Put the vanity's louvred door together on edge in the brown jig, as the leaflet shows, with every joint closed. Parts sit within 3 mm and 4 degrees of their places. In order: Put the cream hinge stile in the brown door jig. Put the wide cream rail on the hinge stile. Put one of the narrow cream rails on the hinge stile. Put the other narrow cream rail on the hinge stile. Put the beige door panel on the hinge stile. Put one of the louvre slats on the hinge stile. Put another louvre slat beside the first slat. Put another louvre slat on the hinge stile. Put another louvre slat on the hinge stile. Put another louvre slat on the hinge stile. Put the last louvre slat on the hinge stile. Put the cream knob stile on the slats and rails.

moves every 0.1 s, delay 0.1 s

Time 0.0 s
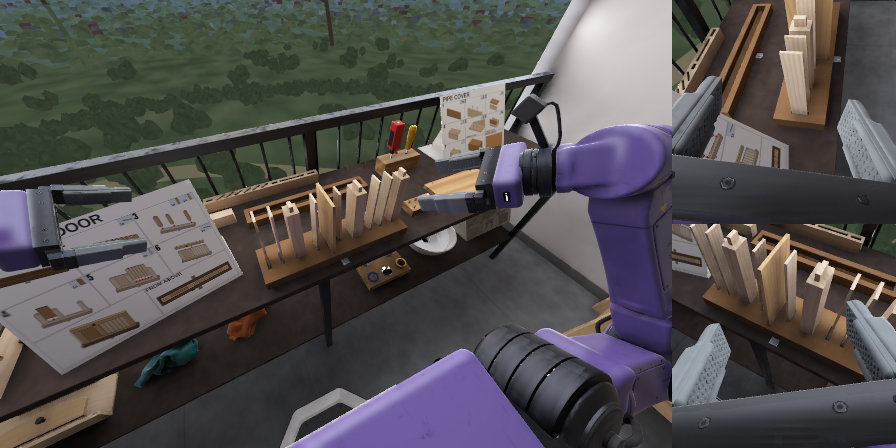C546 R545563333430551550550485585094e624600271 L420567315566545560552531420094e372564202

hold
R500497500 L500497500
R500491500e500491500 L500491500e500491500
R500482500e500482500 L500482500e500482500
R500473500e500473501 L500473500e500474500
R500467499e501469503 L500467499e500471501
R500467499e501469503 L500467500e500471501
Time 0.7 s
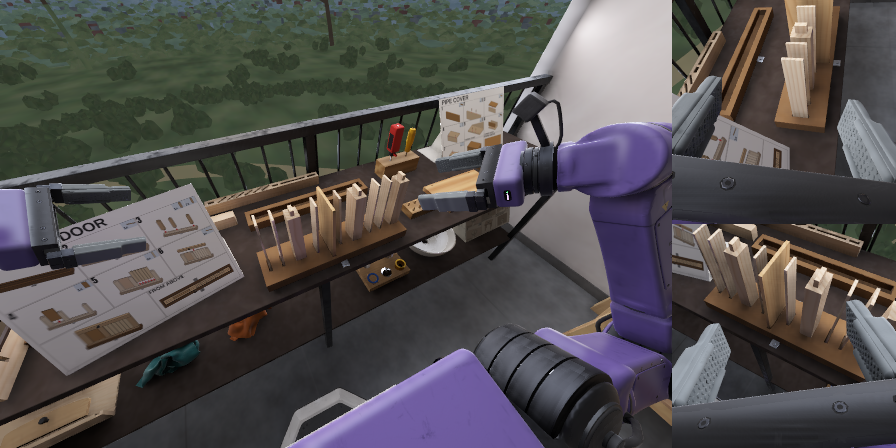C546 R545563333430551550550485585094e624599271 L420566315566545560552531420094e372564202

R500471500e500472501 L500471500e500472500
R500473500e500473500 L500473500e500472500
R500476500e500475498 L500476500e500474499
R500482500e499480495 L500482500e500477499
L500490500
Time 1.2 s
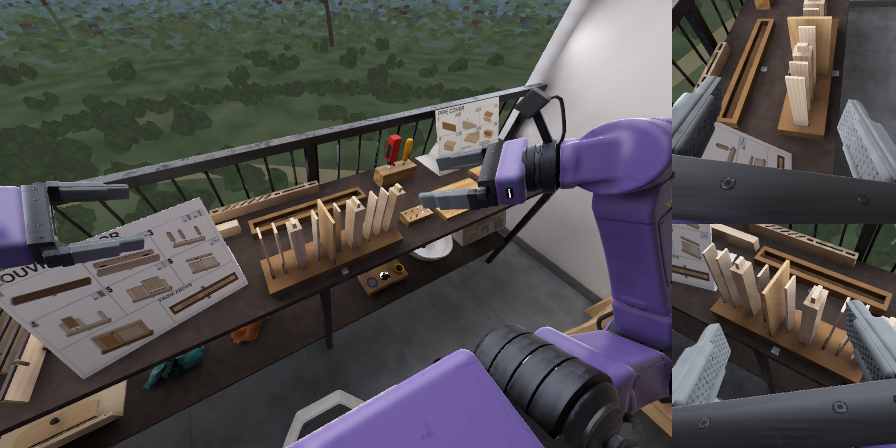C546 R545562333430551550550485585094e625598272 L420565315566545560552531420094e372564202

hold
hold
hold
R503504511499498499500 L488502495499497499500
R507508523498495498500 L475504489498494499500
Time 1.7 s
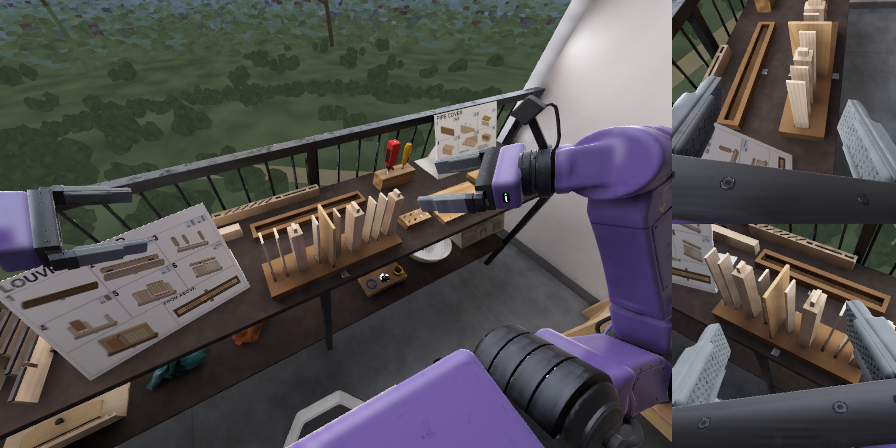C546 R545563333430551550550485586094e624600270 L420567315566545560552531420094e372565202

R511514538497492497500 L459508483497491498500
R513518548496490496497 L448510479496489497500
R515522555495489495500 L442512477495487496500
R517523558495489495495 L439513475495487497500
R518523558495489495500 L439513475495486497500
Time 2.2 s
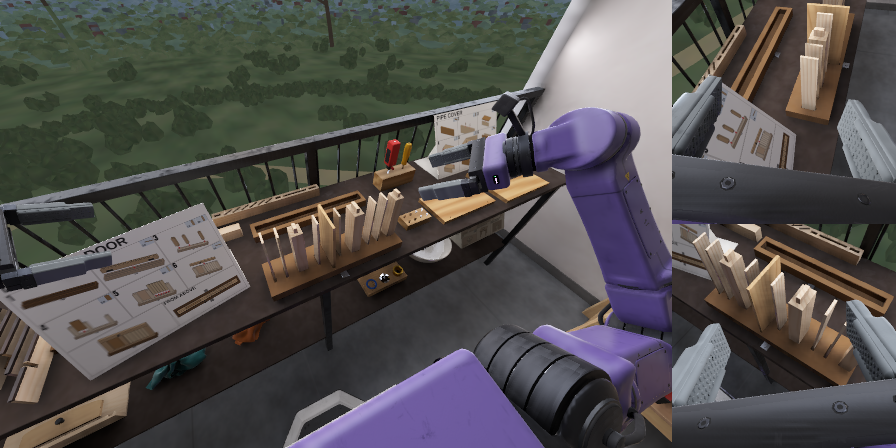C546 R549569348427556539539488591094e625594275 L404570309560545566562526426094e373570192

R518522558496489495500 L439513474495486497500
R518522558496489495500 L439513474494486497500
R517522558496489495500 L440512475494487497500
R517522558495489495500 L449511479495489497500
R518522558496489495496 L461508484497492498500
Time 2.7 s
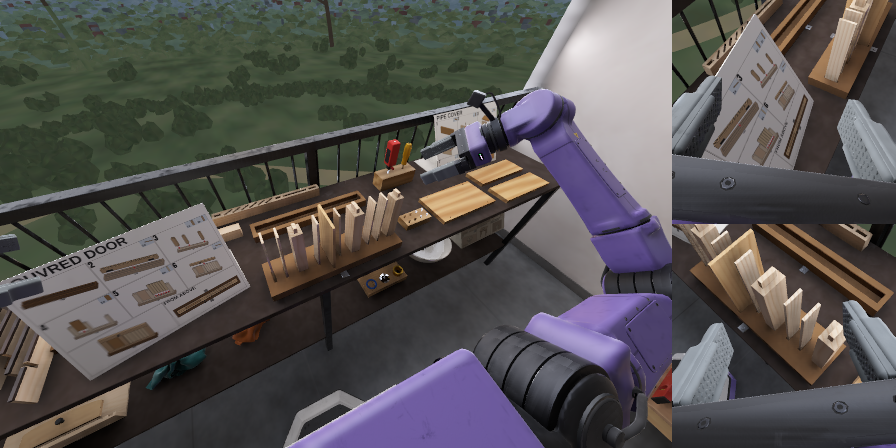C546 R557578372426563522522493597089e623579288 L379575298548548574577518438094e376577183

R519522558496489495500 L477505491498495499500
R518521557496490495500
R515517548497491496500
R510513537498493496500 L499500500
R505507522
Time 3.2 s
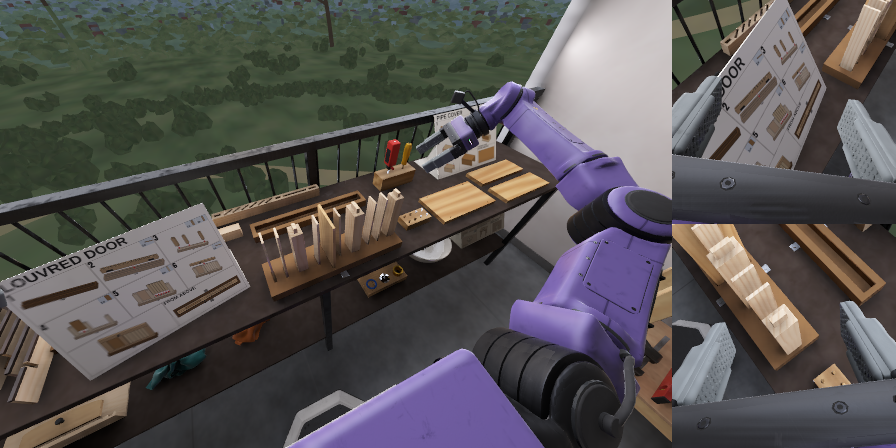C546 R565588396428570504505499600085e603560312 L369578294543549576582515444094e377579180

hold
hold
hold
hold
hold
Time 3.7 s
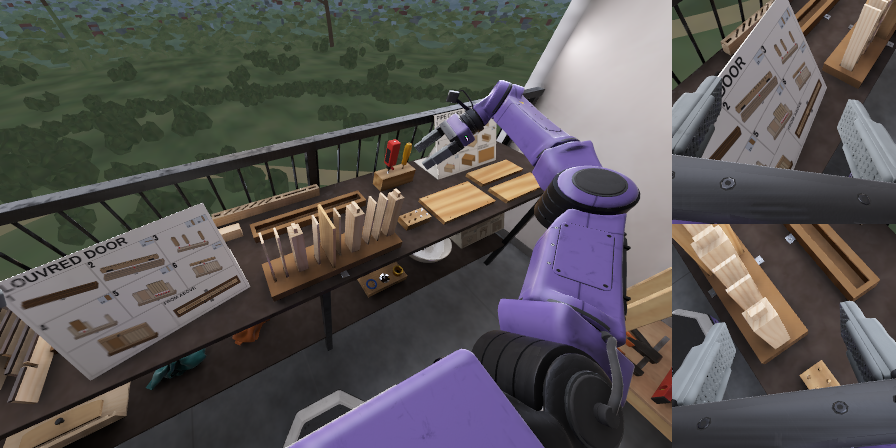C546 R566589400429571502502500600085e599559316 L369578294543549576581515444094e377579181

B500500505
B500500519
R499499500 B500500538
R497499500 L498500498 B500500549
R496499500 B500500549
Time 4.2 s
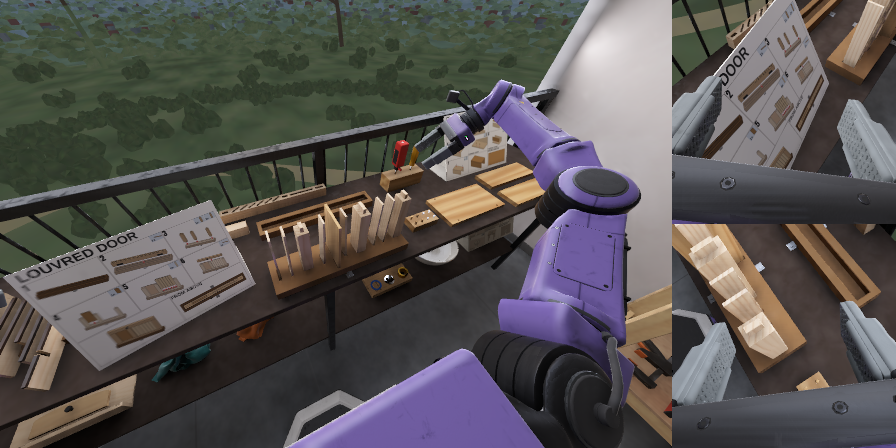C546 R566590400429571502502500600085e598559316 L369577294543549575581515444094e377579180

B500500536
R501500500 B501500518
L503499501 B508500512
R504501501 B521500524
B535501544
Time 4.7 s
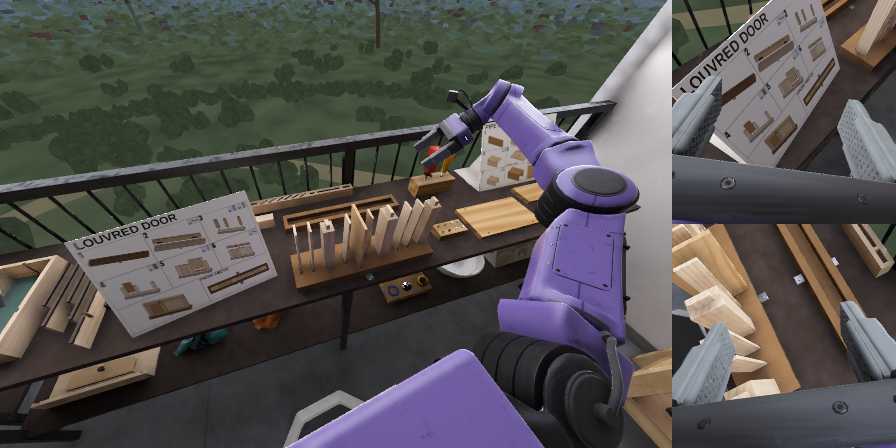C546 R565589401430571502502499600085e599559317 L369577294543549576581515444094e377579181

R493502505 B546502558
L493505503 B552503566
B553503566
B548503560
B539502548
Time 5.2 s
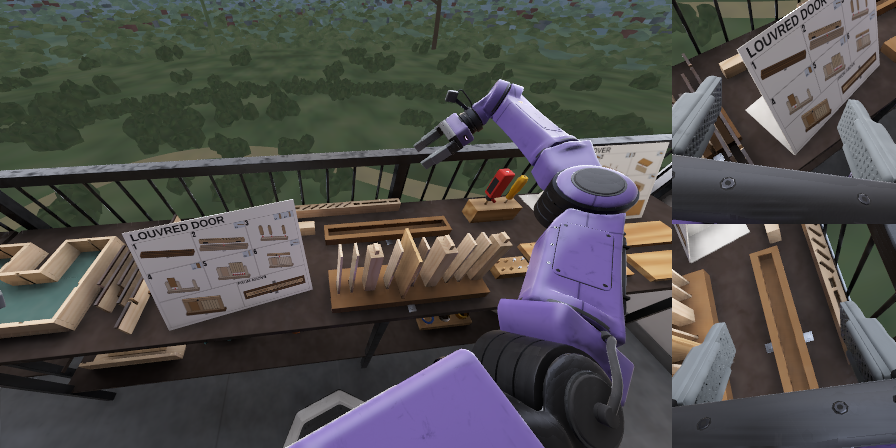C547 R565590400430571502502500600085e599559315 L369578294543549575582514444094e378579179

B526501532
L502498498 B512501514
R505498496 L504497499
hold
L503498499
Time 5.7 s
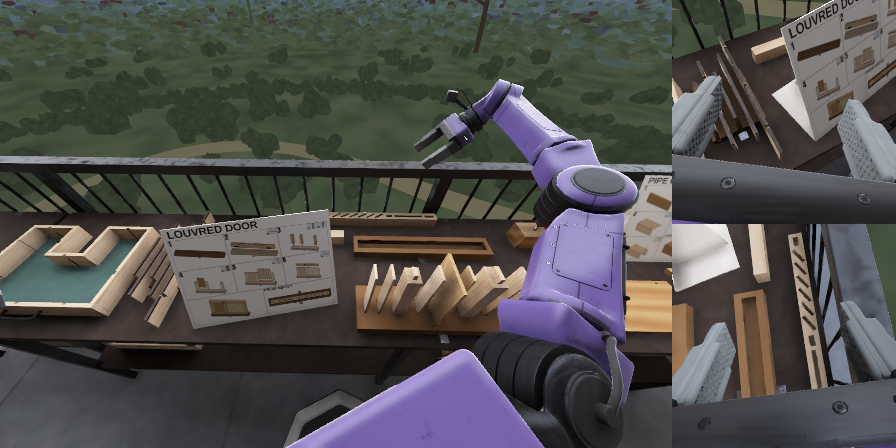C547 R565589400430571502502500600085e599559316 L369578294543549575581514444094e378579180

hold
hold
hold
hold
hold
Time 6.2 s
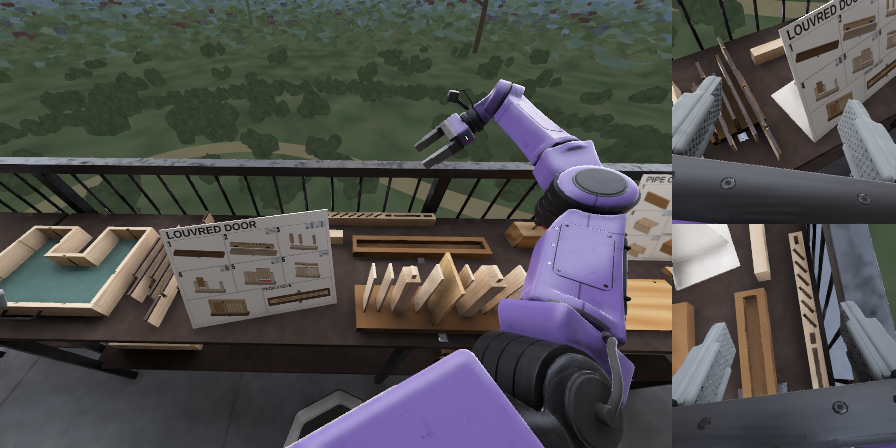C546 R566589400430571502502500600085e599559316 L369578294543549576581514444094e378579180

hold
hold
hold
hold
R498513501502500500496 B500500500
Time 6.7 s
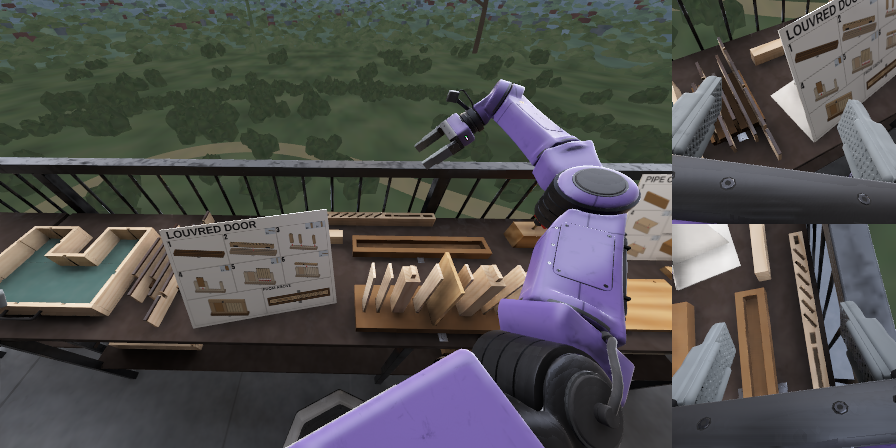C546 R566589400430571502502500600085e599559316 L369578294543549576581515444094e377579180

R495529503503500500489
R492548505505500500500
R489560506507500500494
R489567507508500500500
R488570507509500500493
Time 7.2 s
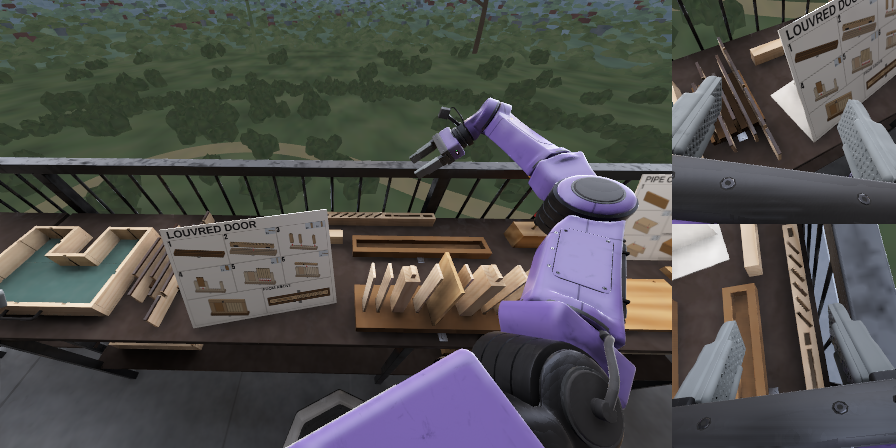C546 R563602402430571505502495600068e602564315 L369578294543549576581515444094e377579181

R488570507509500500500
R488571507509500500494
R488571507509500500500
R488569507508501500497
R490559505507501500500
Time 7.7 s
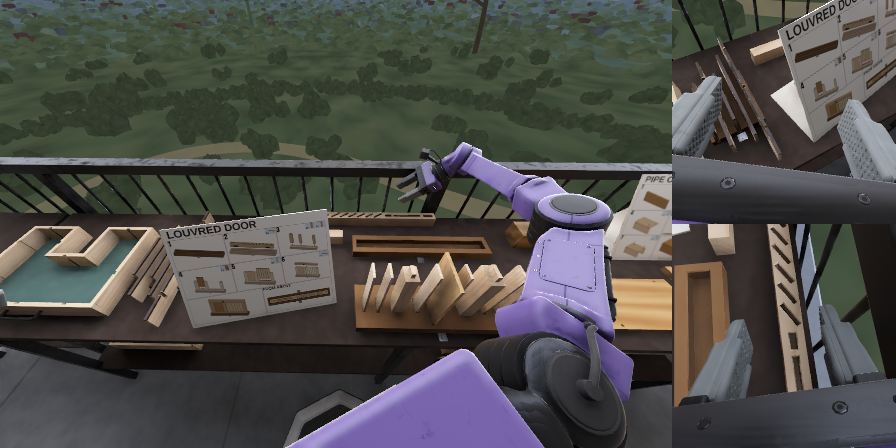C546 R558631405430570513501483598055e602573316 L369578294543549576581515444094e377579181

R492545504506501500500
R496527502
R498513501
hold
hold
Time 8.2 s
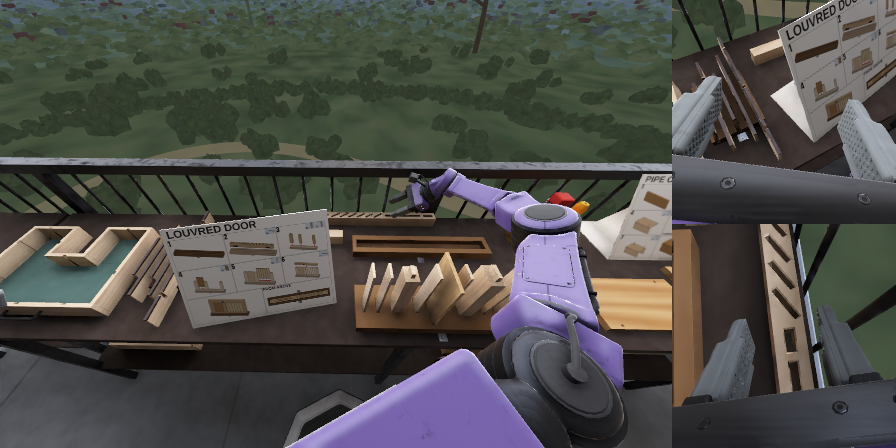C546 R555648406430569519502476597052e599580318 L369578294543549576581515444094e377579180

hold
R494506502
R487513503
R480519505
R476522505
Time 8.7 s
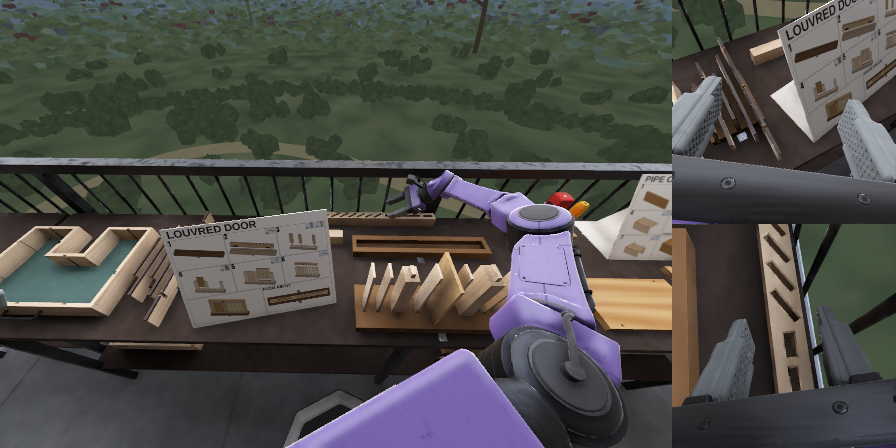C546 R553651407430569519502475597052e598581319 L369578294543549576581515444094e377579181

R475523506
R475523505
R479520504
R485515503
R491509502
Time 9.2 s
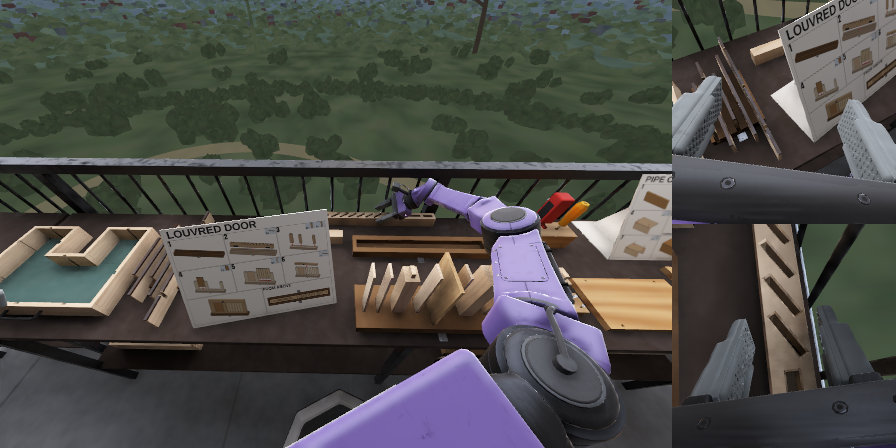C546 R543660409430569519502476597052e589587323 L369578294543549576581515444094e377579180

hold
hold
hold
R500500500500500500460
R500500500500500500460
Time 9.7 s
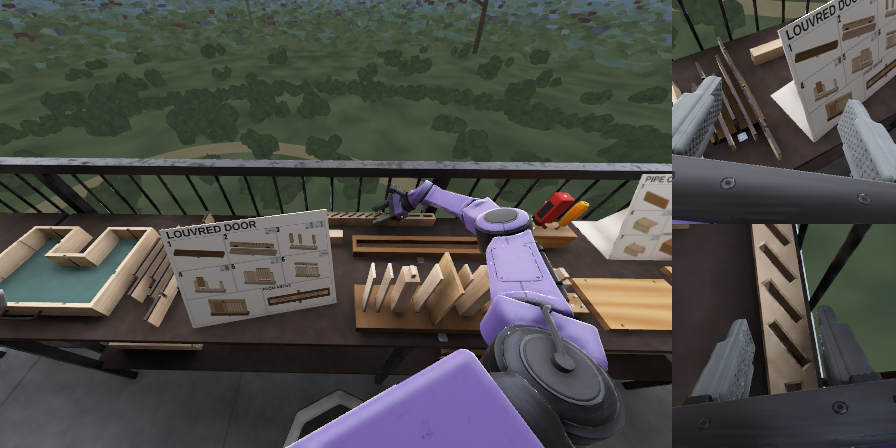C546 R541661409430569519502476597049e588588324 L369578294543549576581515444094e377579181

R500500500500500500463
hold
R500499501
R500491500
R502479499499500500500
R509463494495500500500
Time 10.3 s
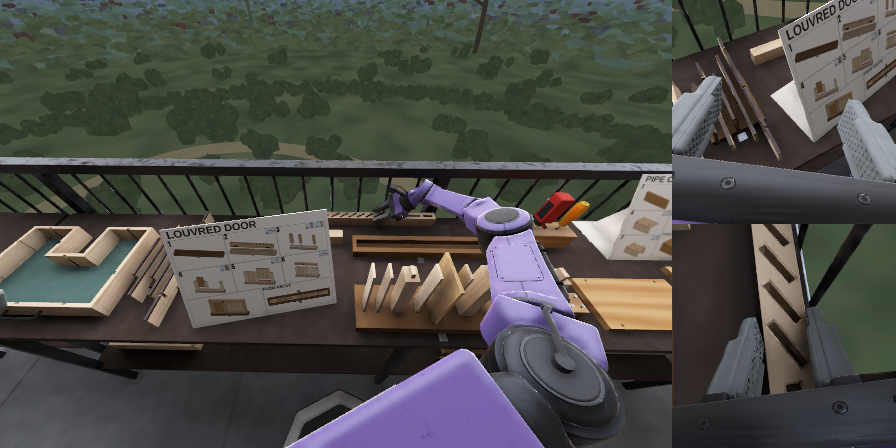C546 R541660409430569519502475597034e588587323 L369578294543549576581515444094e377579180

R518452488491500500500
R526444483487500500500
R530441480485500501500
R530440481486500501500
R527439484488500501500
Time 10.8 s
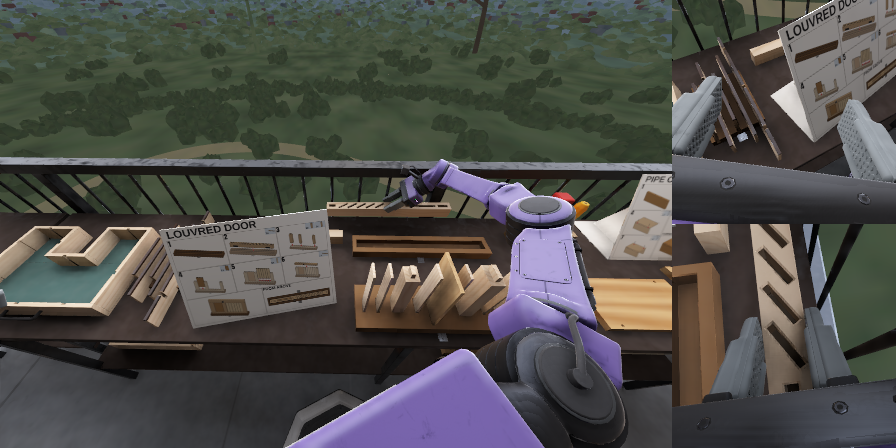C546 R550640404430571509502490599034e596577320 L369578294543549576581515444094e377579180

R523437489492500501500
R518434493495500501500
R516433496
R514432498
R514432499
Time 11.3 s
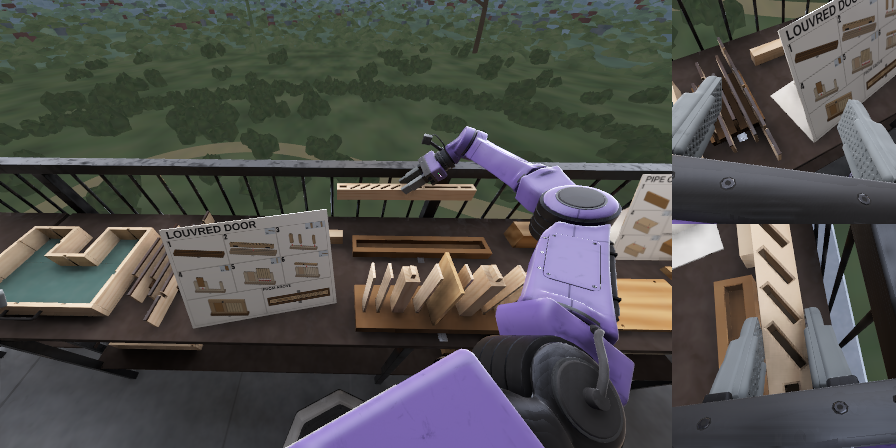C546 R559615400430571502502500600034e601568316 L369578294543549576581515444094e377579180

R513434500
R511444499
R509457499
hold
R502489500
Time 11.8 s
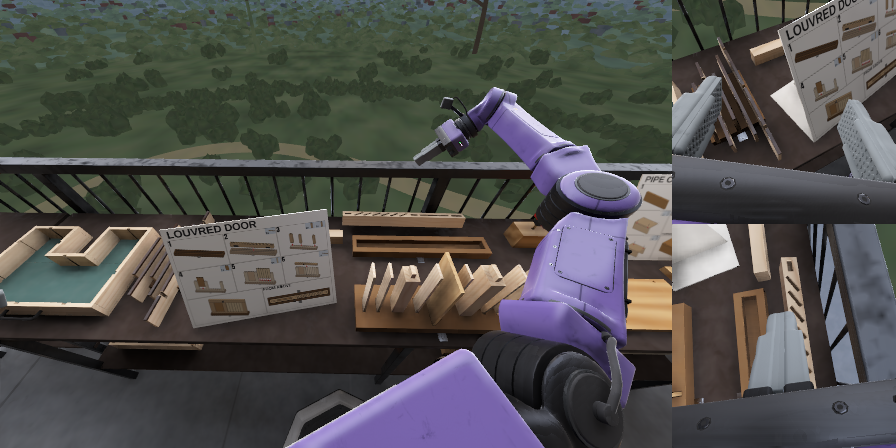C546 R564592400429571502503499600000e601561315 L369578294543549576581515444094e377579181

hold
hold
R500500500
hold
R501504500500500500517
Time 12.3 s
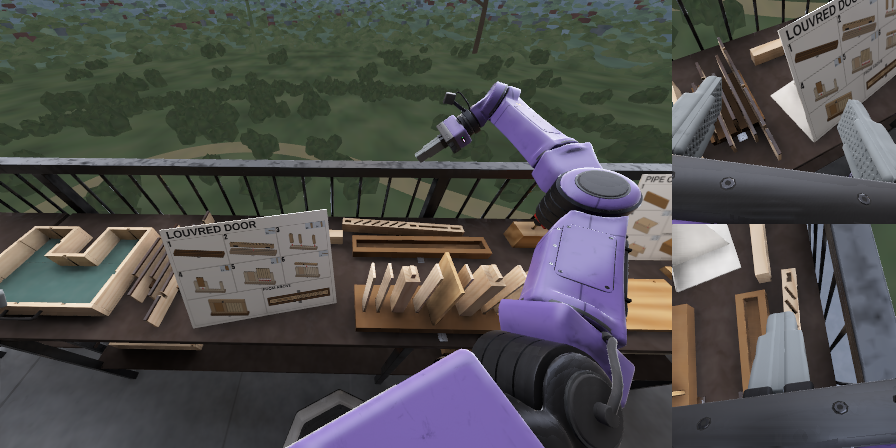C546 R564590400429571502502500600000e600560316 L369578294543549576581515444094e377579181

R504516499500501501500
R507531498500501503522
R511547497500502504500
R513558496500502506517
R515564496500503506500
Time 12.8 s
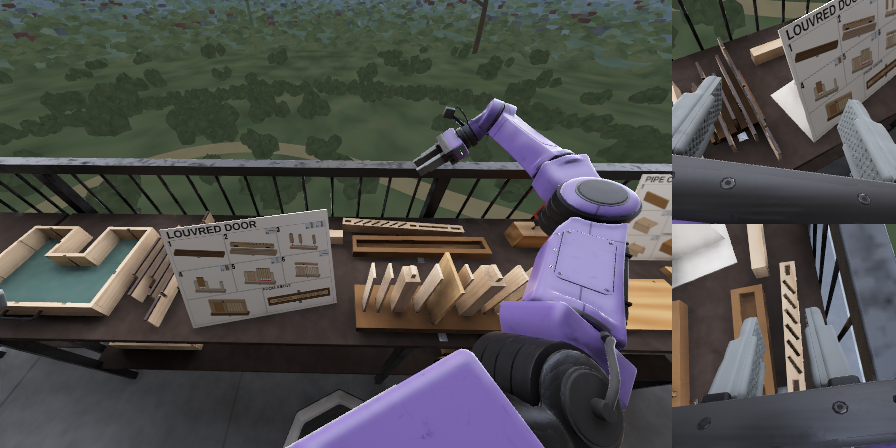C546 R566601400427569503504500600049e602563314 L369578294543549576581515444094e377579181

R515566496501503506500
R516567496501503506500
R516567495501503506500
R516567495500503506500
R514563496501502505500
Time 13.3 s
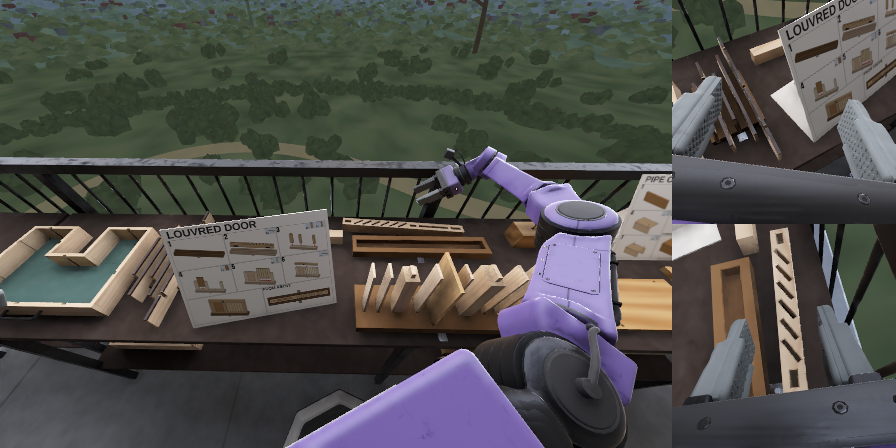C546 R572628398422562506507500600052e605574313 L369578294543549576581515444094e377579181

R512553497501502504500
R509539498501502503500
R505522498
hold
R501502500500500500500
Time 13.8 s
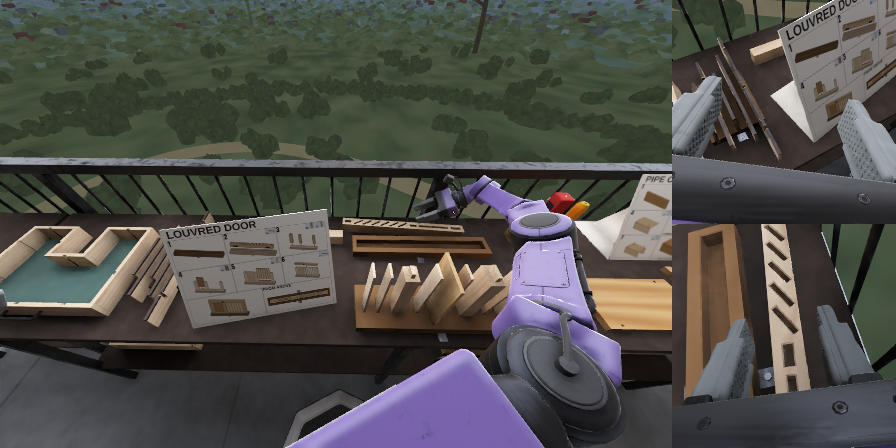C546 R576646396419557508510500600052e601584316 L369578294543549576581515444094e377579180

hold
R500500500
hold
R495504500
R489510500
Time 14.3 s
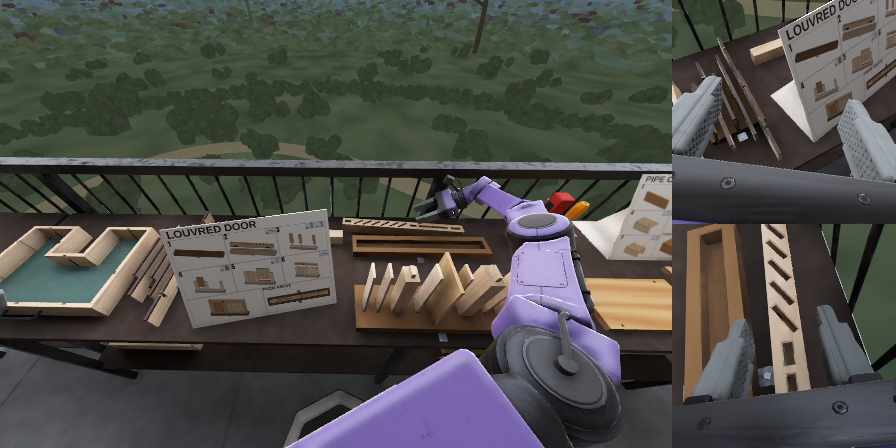C546 R576647396419557508510500600052e600584317 L369578294543549576581515444094e377579180

R482517500
R478521501
R476523501e495512501
R476524501e493514502
R478521500e494512502
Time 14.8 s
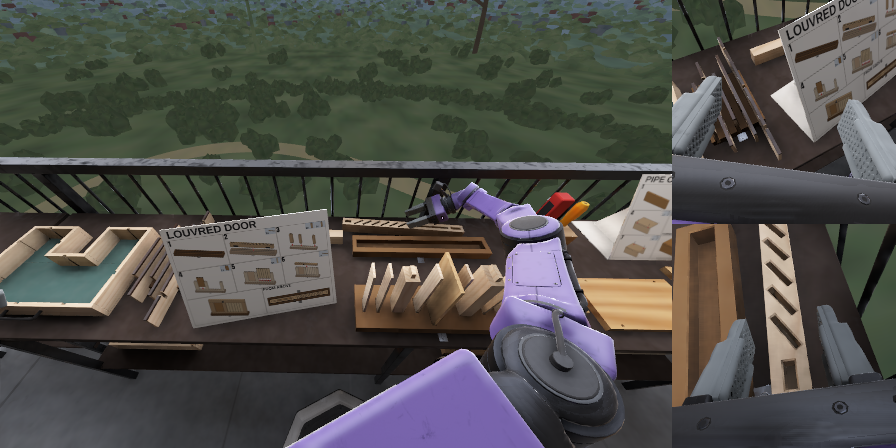C546 R569654397419557508510500600052e599587317 L369578294543549576581515444094e377579180

R483517500e494510503
R489511500
hold
R498502500500500500500
R500500500
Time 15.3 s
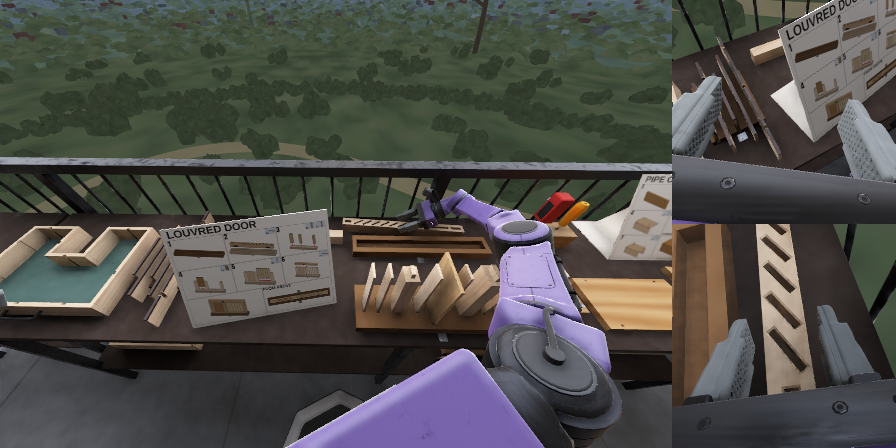C546 R563660397419557508510500600052e596591318 L369578294543549576581515444094e377579180

hold
R500500500500500500460
R500500500500500500460
R500499500500500500463
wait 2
R500492500
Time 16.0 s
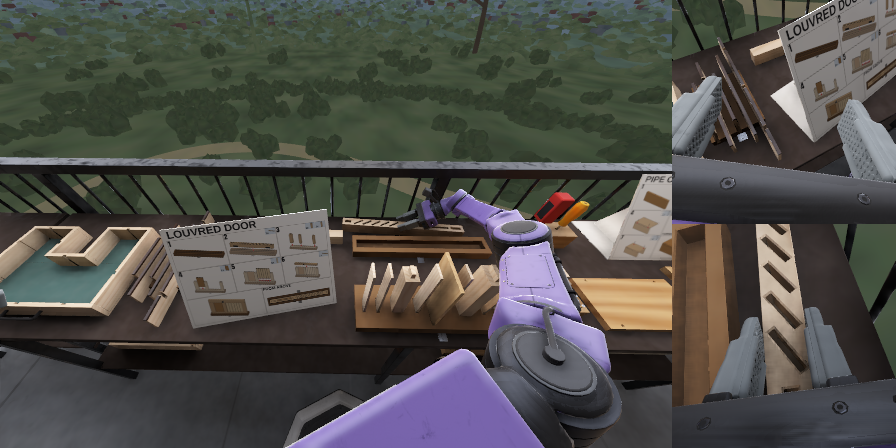C546 R563660397419557508510500600034e596591318 L369578294543549576581515444094e377579180

R500482500
R500463500
R500445499
R501432499
R500427499
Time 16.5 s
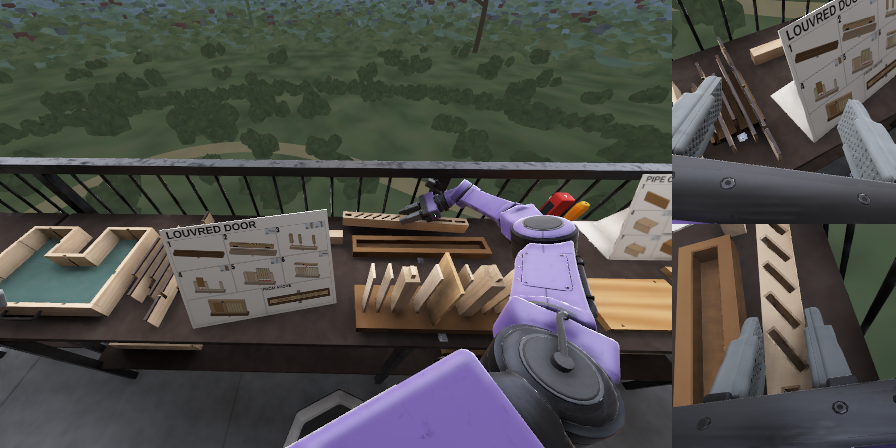C546 R563648397419558508510500600034e601585315 L369578294543549576581515444094e377579180

R500426499
R499426499
R500426500
R500426500
R500425499
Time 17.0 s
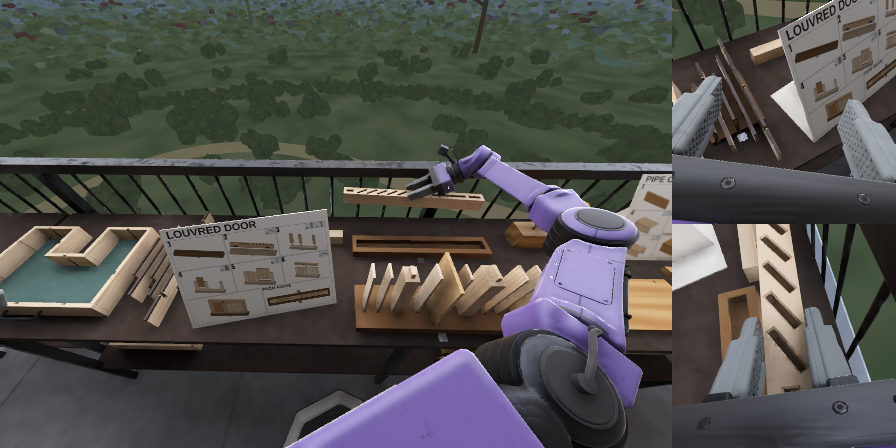C546 R563618397419558508510500600034e609575310 L369578294543549576581515444094e377579180

R499426499
R499435499
R499447500
R499465500
hold
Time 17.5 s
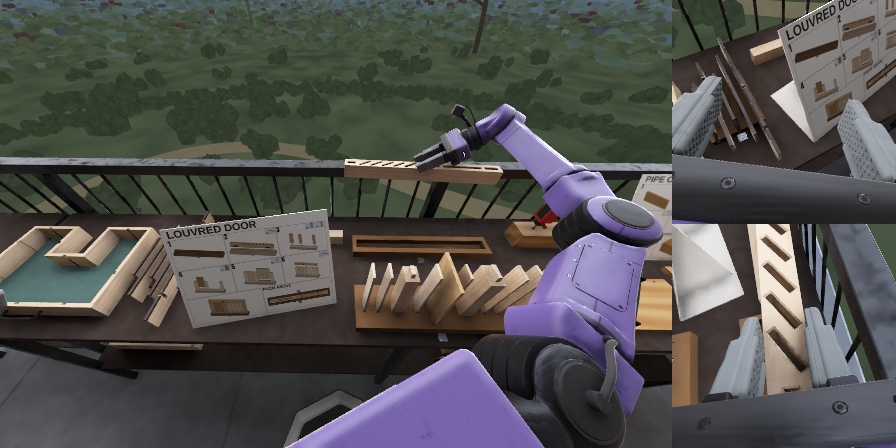C546 R563592397419558508510500600034e609569309 L369578294543549576581515444094e377579180

hold
hold
hold
B500500498
B500500488
B500500470
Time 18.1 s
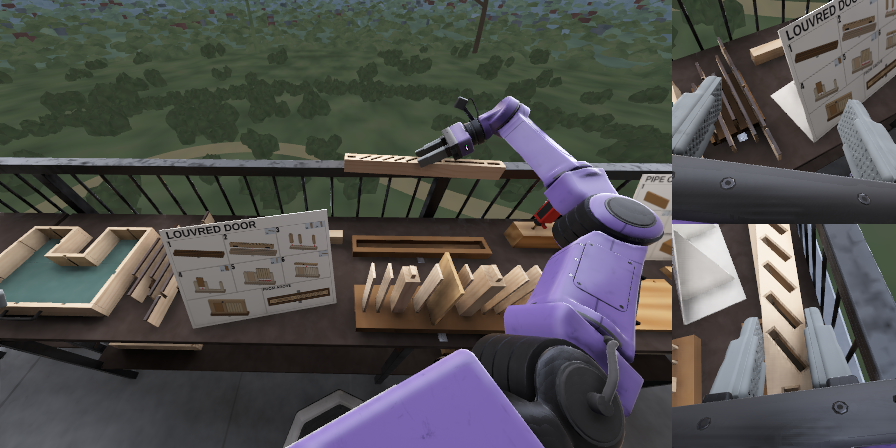C546 R563589397419557508510500600034e609567308 L369578294543549576581515444094e377579181

R503499499 L501500501 B500500452
L503499502 B500500440
B500500435
R502499499 B500500436
B500500444
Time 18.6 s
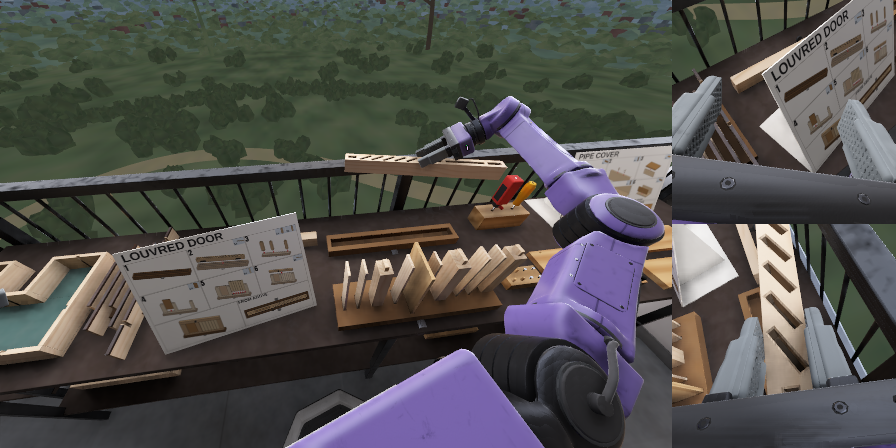C546 R563589397419557508510500600034e609567309 L369578295543549576581515444094e377579180

B500500457
B500500475
R498499500 L498500498
R496499500 L498500497
hold
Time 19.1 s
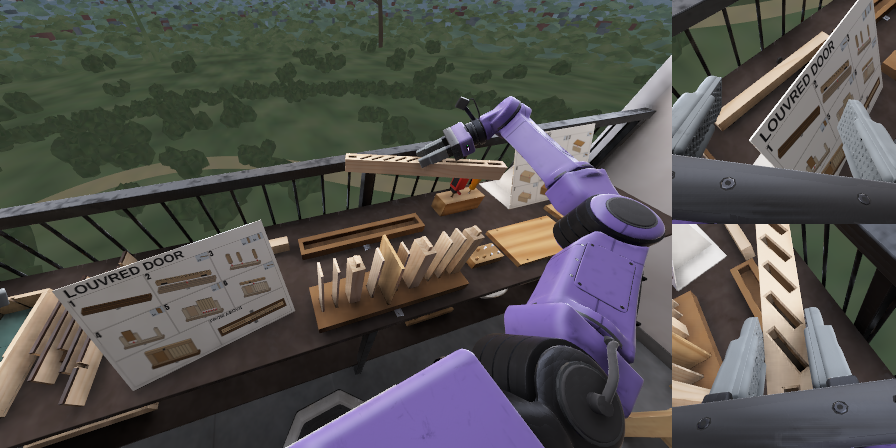C546 R563589397418557508510500600034e609567309 L369577295543549575581515444094e377579181

hold
hold
hold
L500500500
hold
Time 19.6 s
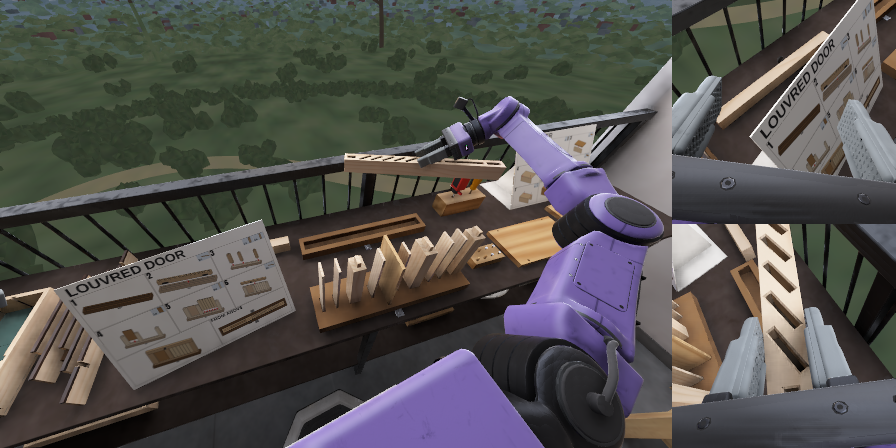C546 R563589397419557508510500600034e609567309 L369577294543549576581515444094e377579180

hold
R494499500500505500500 L500500499
R487500500500510500500
R478499500500516500500
R473498499500520500500
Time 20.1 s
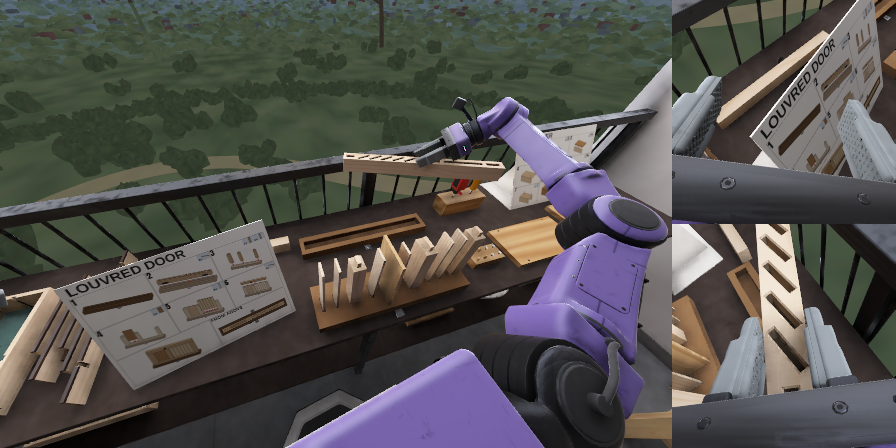C546 R561590397419558512514500599034e610568307 L369578294543549576581515444094e377579180

R469497499500522500500
R468497499500523500500
R468498499500523501500
R468498499501523501500
R468498499501523501500
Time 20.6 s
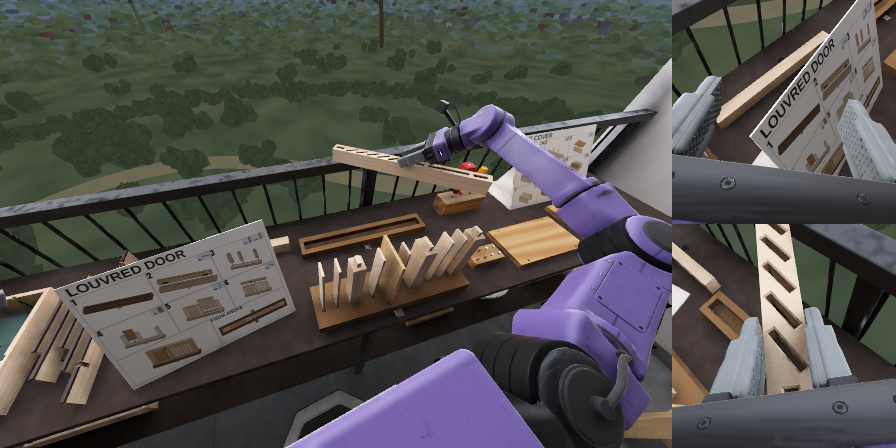C546 R549590398427559536544500590034e617571300 L369578294543549576581515444094e377579180

R468497498501523500500
R469498498500523500500
R469498498500523500500
R469498498500523501500
R469497498501523501500
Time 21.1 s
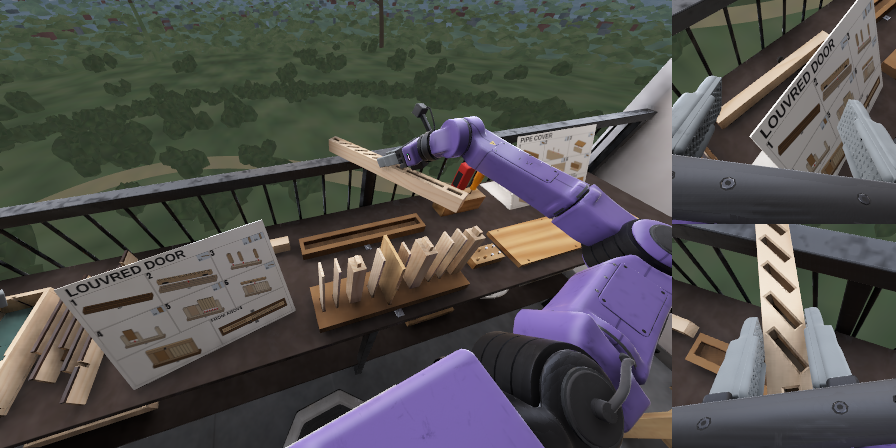C546 R537590397444559559572499569034e617571299 L369578294543549576581515444094e377579180

R471497498501523501500
R472497498501523500500
R476498497501523500500
R481498497501524500500
R487498497501524501500
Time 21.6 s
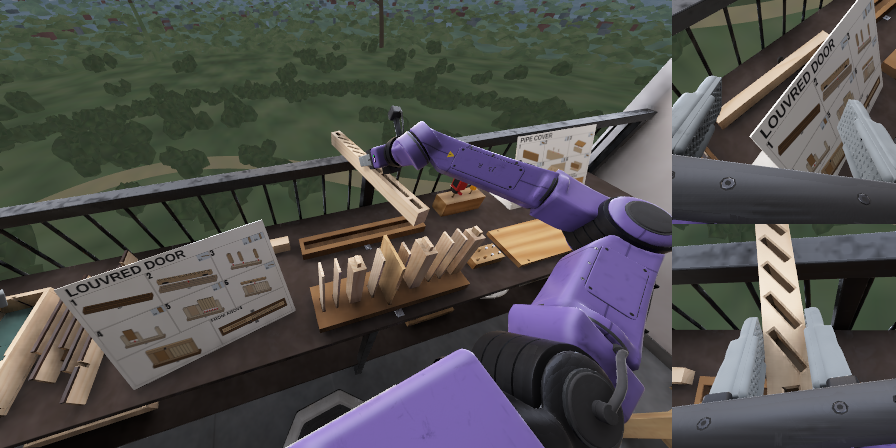C546 R525589397467558575591499541034e610566307 L369578294543549576581515444094e377579180

R492497498500524501500
R498498498500523501500
R502498498500523500500
R506499498501523500500e478488513
R508498497501524500500e477489513
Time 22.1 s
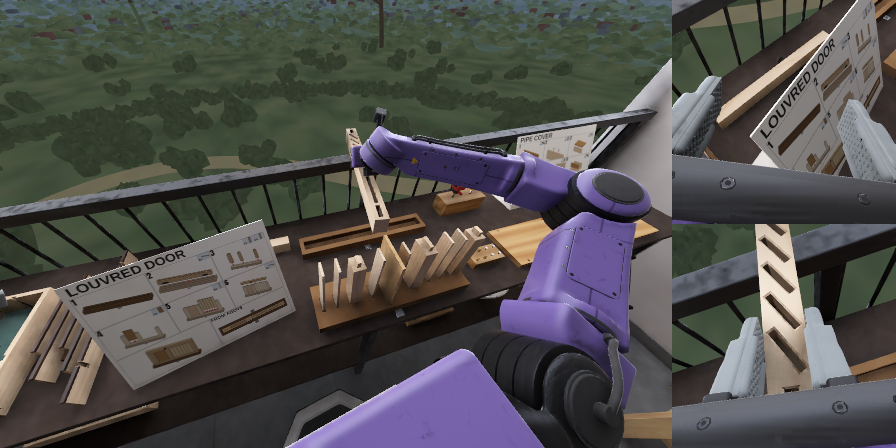C546 R522589396494558581600500507034e600559315 L369578294543549576582515444094e377579180

R509499497500524500500
R509498496500524500500
R508499496500523500500
R508498496500523500500
R508499495500523500500
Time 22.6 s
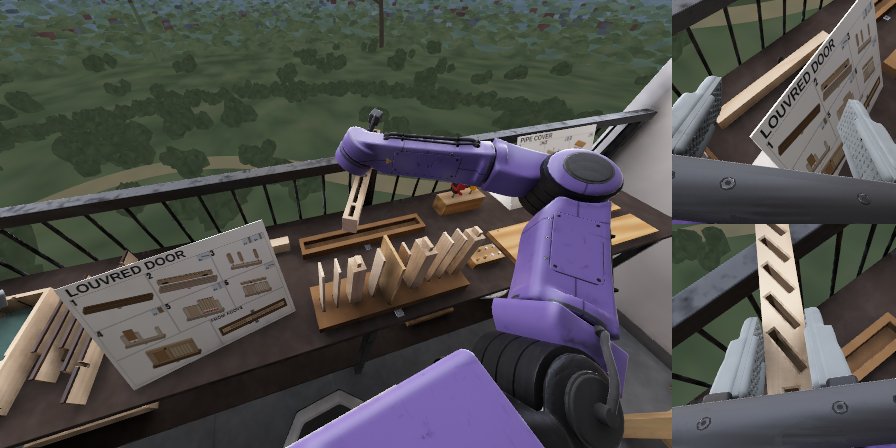C546 R526589395525557578595500469034e588552320 L369578294543549576581515444094e377579180

R508499495500524500500
R508499495500524500500
R508499495500524500500
R508499495500523500500
R507499494501523500500
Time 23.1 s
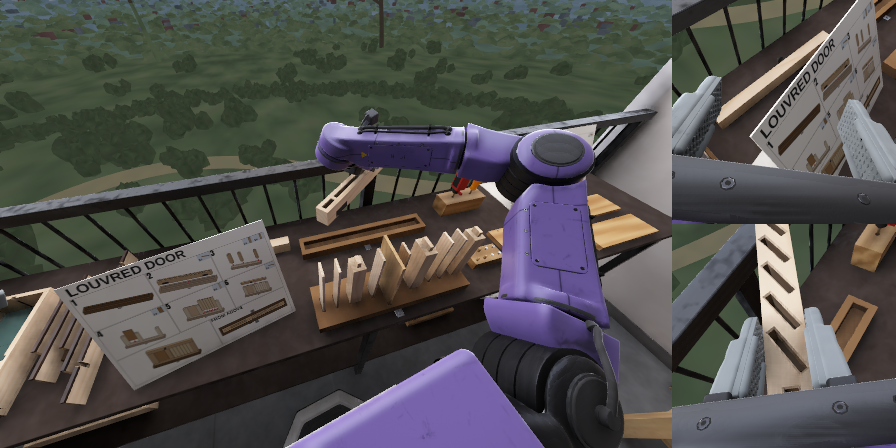C546 R529589394548558566581500441034e578548323 L369578294543549576582515444094e377579180

R507499494501523500500
R506502493500523500500
R505516494500522500500
R504533495500519500500
R503550497501515499500
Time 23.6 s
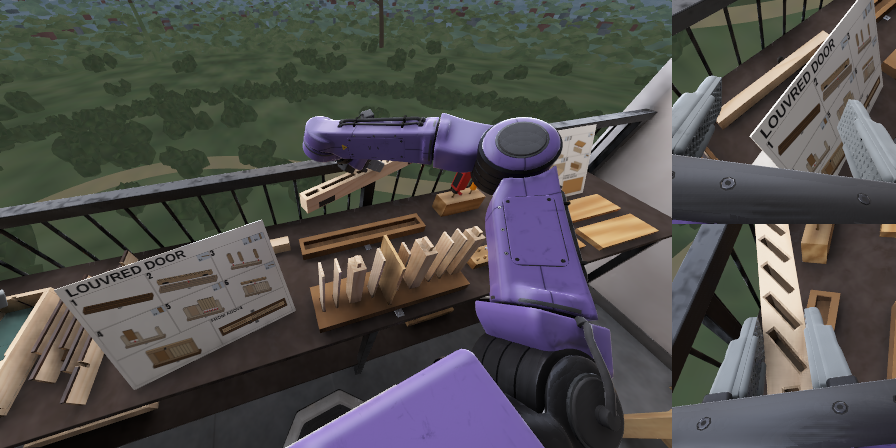C546 R532591391567558546556500417034e566545325 L369578294543549576582515444094e377579180

R502561498501511499500
R501567499500508500500
R500568499500507500500
R500568498500507500500
R500568498500507500500
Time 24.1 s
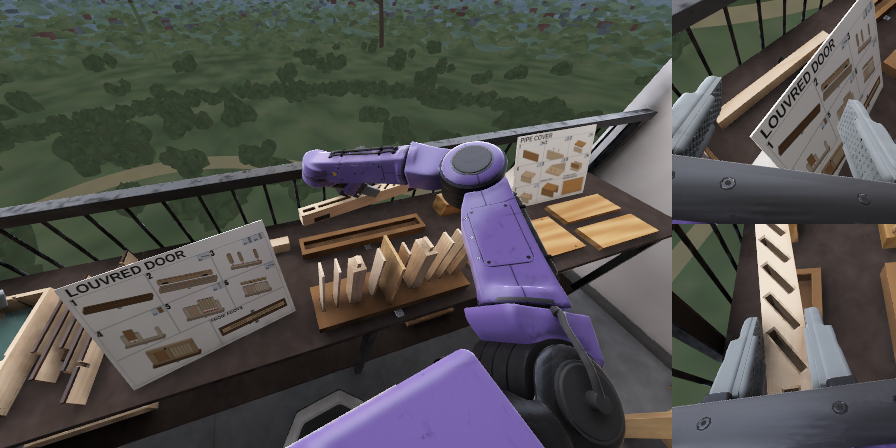C546 R532615391575557533541500409034e559558329 L369578294543549576582515444094e377579180

R500569498500507500500
R500567498500507501500
R500557498500506501500
R500543498500504501500
R500525499
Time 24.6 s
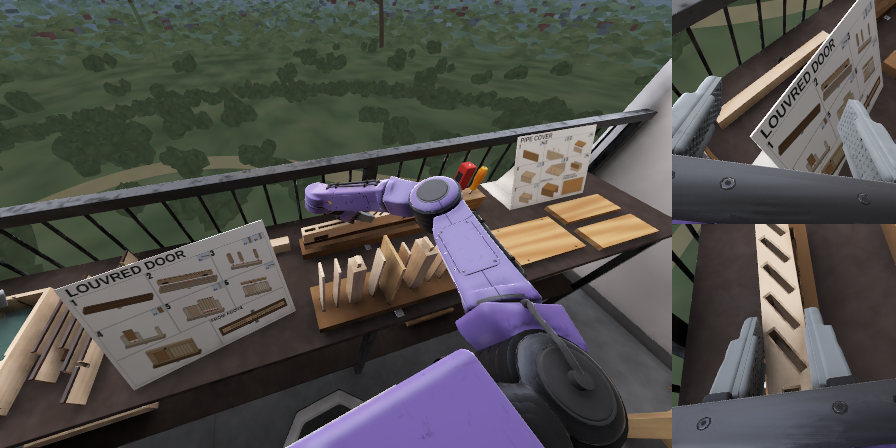C546 R533643390578557524530500405034e552577331 L369578294543549576582515444094e377579180

R500511499500501500500
hold
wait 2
R500499500
R500501501
R500503501
